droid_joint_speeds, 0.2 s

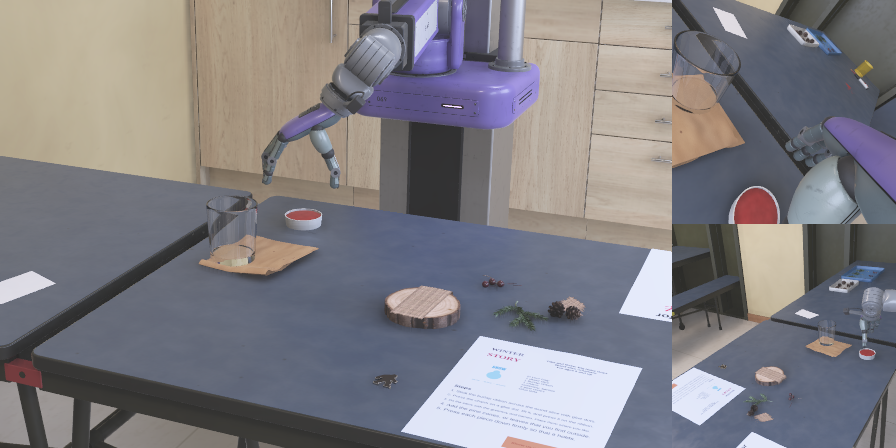R joints -10 88 23 -37 -83 84, 598 -12 85, 1 0 -100, 32 -95 1, 93, tips 15 -10 122, 21 104 119, 4 105 123, -13 105 119, -28 102 98. Torso joints 534. Camera 2225 752 651, -86 -37 -34, -40 92 0

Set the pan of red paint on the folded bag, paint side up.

[-0.01, -0.20, -0.003, 0.02, 0.06, 0.24, 0.00, 0.000, 0.000, 0.000, 0.000, 0.000, 0.000, 0.000, 0.000, 0.000, 0.000, 0.000, 0.000, 0.000, 0.000, 0.000, 0.000]
